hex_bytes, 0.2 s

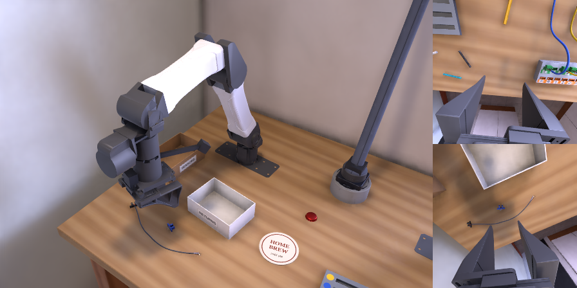R -101 621 615, 1 100 -4, 60 -4 -80, 50. L 355 627 261, 4 100 0, 78 -3 -62, 75. Camera 737, 1 61 80, 100 -1 0

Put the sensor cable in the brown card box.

7CE88A8497F37DFA6F6FD800800800800800800000
